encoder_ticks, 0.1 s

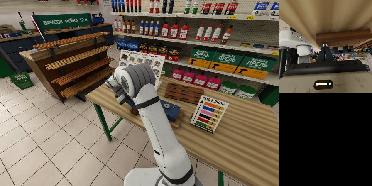R joints -31 39 87 -21 102 -20, 478 164 52, -43 -67 -61, 84 -55 1, 5. Torso joints 342. Base. Camera 9 148 563, 77 -2 -64, -3 -100 0
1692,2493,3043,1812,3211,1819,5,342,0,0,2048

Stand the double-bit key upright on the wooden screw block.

1688,2513,3026,1806,3238,1818,0,341,0,0,2048
